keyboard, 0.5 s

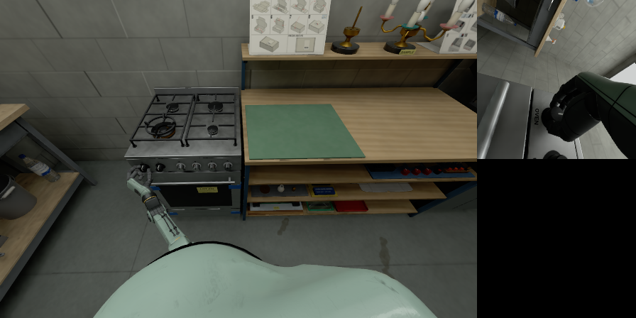R -507 732 536, -5 1 100, -90 -42 -4, 25, tips 19 34 148, 31 78 150, 8 78 149, -14 52 67. Base. Head -29 50. Camera 1531, 0 77 64, 100 0 0

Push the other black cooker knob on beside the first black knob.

> d1 r1 w11 x15 thumb 1 8 -5 index 0 -4 -2 middle 0 -3 -2 ring 0 -1 0
